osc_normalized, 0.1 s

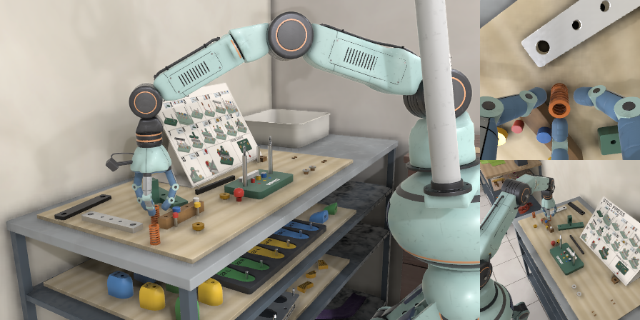R 500 410 51, 0 0 -100, 48 -88 0, 33, tips 0 -25 147, 22 13 147, -21 12 147. Base. Camera -271 1203 441, 53 -81 -25, -84 -55 -3

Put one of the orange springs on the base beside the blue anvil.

[0.000, 0.000, 0.000, 0.000, 0.000, 0.000, 0.61, 0.000, 0.028, 0.004, -0.023, -0.008, 0.005, 0.035, -0.021, -0.001, 0.000, 0.000, 0.000]
